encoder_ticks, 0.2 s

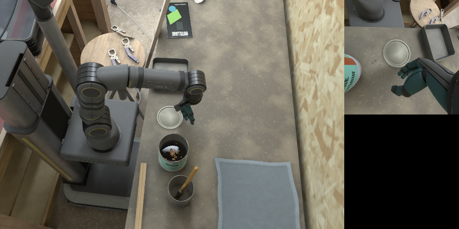R joints -19 2 -9 101 2 78 -114, 407 41 61, 32 -48 -82, -45 69 -57, 30, tips 13 18 104, 18 60 106, 4 60 105. Torso joints 329. Camera 365 -435 1015, -2 46 -89, 99 11 3
1830,2065,1948,3199,2074,2935,757,30,13,18,104,18,60,106,4,60,105,329

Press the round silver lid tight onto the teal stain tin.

1830,2065,1949,3198,2073,2936,760,30,13,18,104,18,60,106,3,60,105,329
